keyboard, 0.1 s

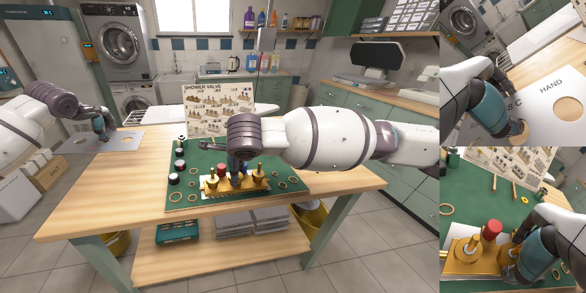R 58 402 436, 0 100 0, 21 0 98, 33, tips 21 21 153, 22 94 155, 8 54 79. L -473 336 612, -3 98 18, 17 19 -97, 50, tips 21 -22 154, 30 -92 154, 6 -93 155. Base. Head -10 33. Camera 479, 0 55 84, 100 0 0

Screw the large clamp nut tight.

R> q10 z4 L> x15
